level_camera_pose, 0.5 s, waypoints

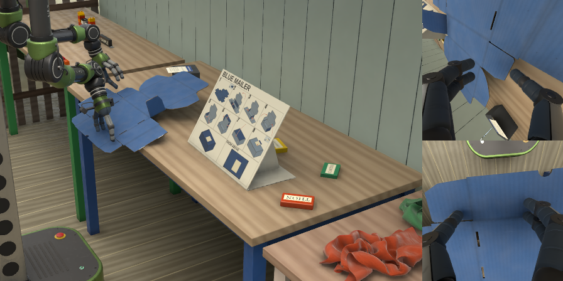R -400 993 2229, 7 100 5, -53 0 85, 95, tips 0 -57 146, 12 55 147, -12 56 146. L -398 902 2563, 63 65 -43, -35 73 58, 55, tips 0 37 146, 12 -36 146, -12 -36 146. Base. Camera 995, 0 42 91, 100 0 0
R400748807507600505447500585095t500500500i500500500m500500500 L400726891563565457465573558055t500500500i500500500m500500500 B500500500

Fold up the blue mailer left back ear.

R400749807507600505447500585095 L407738893573547450479585549055
